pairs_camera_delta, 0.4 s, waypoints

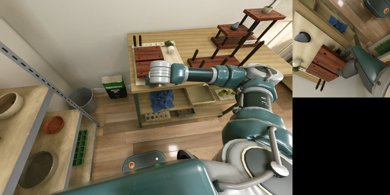R 41 -139 570, -13 -67 73, 3 73 68, 39, tips 15 23 124, 24 77 125, 7 77 125, -10 40 66, -21 39 60. Base. Camera 1302, 0 -53 -85

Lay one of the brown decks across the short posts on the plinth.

position x=+0 y=+0 z=+0 grip=-5 thumb thumb_x=+0 thumb_y=+6 thumb_z=+0 index index_x=+0 index_y=+0 index_z=+1 middle middle_x=-1 middle_y=+0 middle_z=+0 ring ring_x=+0 ring_y=+0 ring_z=+0 little little_x=+0 little_y=+0 little_z=+0
